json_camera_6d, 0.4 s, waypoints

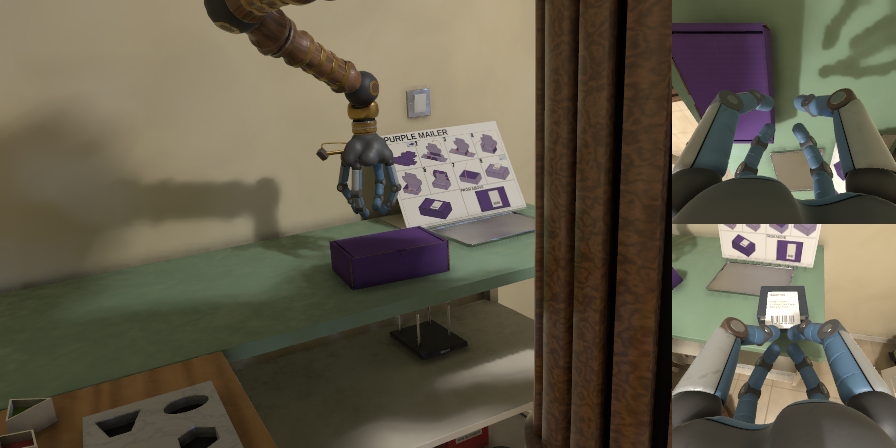R 718 -72 1318, -46 30 84, 82 51 27, 22, tips 0 -22 176, 20 0 176, 0 20 176, -21 0 176. L 84 -41 1377, 9 96 25, -88 -4 47, 48, tips 0 34 179, 33 0 179, 0 -33 179, -33 0 179. Base. Camera 1299, -9 -96 -25
{"right": {"position": [0.718, -0.072, 1.318], "rotation": [0.349, -0.807, 0.477, 0.817, 0.511, 0.266], "gripper": 0.022, "thumb": [0.000, -0.022, 0.176], "index": [0.020, 0.000, 0.176], "middle": [0.000, 0.020, 0.176], "ring": [-0.021, 0.000, 0.176]}, "left": {"position": [0.084, -0.041, 1.377], "rotation": [-0.465, 0.262, -0.846, -0.881, -0.043, 0.471], "gripper": 0.048, "thumb": [0.000, 0.034, 0.179], "index": [0.033, 0.000, 0.179], "middle": [0.000, -0.033, 0.179], "ring": [-0.033, 0.000, 0.179]}, "base": [0.000, 0.000, 0.000]}

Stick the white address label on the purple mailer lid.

{"right": {"position": [0.705, -0.038, 1.350], "rotation": [0.421, -0.837, 0.350, 0.742, 0.540, 0.397], "gripper": 0.009, "thumb": [0.000, -0.023, 0.177], "index": [0.020, 0.000, 0.176], "middle": [0.000, 0.020, 0.177], "ring": [-0.021, 0.000, 0.176]}, "left": {"position": [0.084, -0.041, 1.377], "rotation": [-0.465, 0.262, -0.846, -0.881, -0.042, 0.471], "gripper": 0.048, "thumb": [0.000, 0.034, 0.179], "index": [0.033, 0.000, 0.179], "middle": [0.000, -0.034, 0.179], "ring": [-0.033, 0.000, 0.179]}, "base": [0.000, 0.000, 0.000]}
